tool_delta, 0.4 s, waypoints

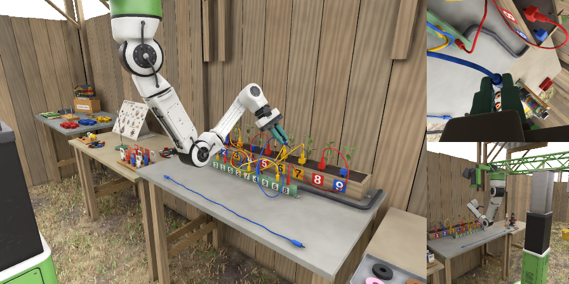R 277 313 998, 57 79 -23, 81 -51 28, 12. Base. Camera 538, 0 30 95, 100 2 0

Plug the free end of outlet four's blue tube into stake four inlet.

R611478441504532553488 B500500500
